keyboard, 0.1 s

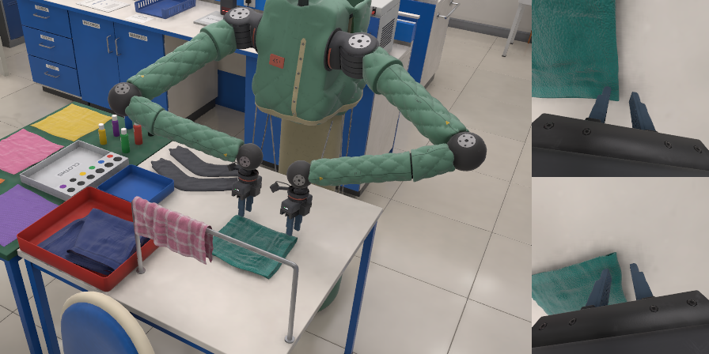R -24 1204 1583, -5 100 -8, 57 10 82, 32. L 139 1204 1488, -5 99 -9, 65 10 75, 32. Base. Camera 1242, 2 56 83, 100 -4 0

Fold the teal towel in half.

R> d1 r6 e1 L> d1 r7 s2 e2
